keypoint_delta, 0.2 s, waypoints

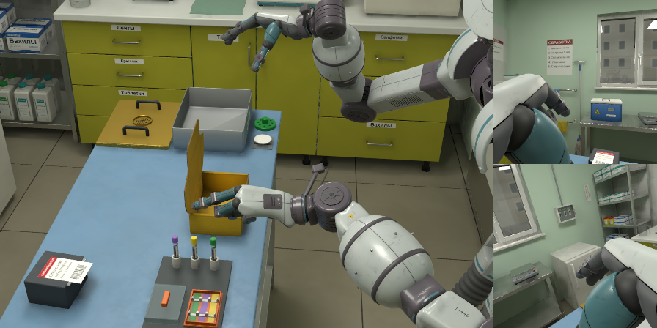R -15 776 1737, -72 63 -29, -53 -23 81, 119, tips 21 -14 152, 30 130 154, 6 130 155. L -54 936 1230, -66 63 42, 75 55 37, 85, tips 21 14 152, 22 -130 153, 8 -54 93. Base. Camera 1247, 0 55 84, 100 0 0

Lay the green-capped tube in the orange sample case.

R500501500500499500499499500t500500500i500500500 L498527518521491525507523494t500500500m500500501 B500500500
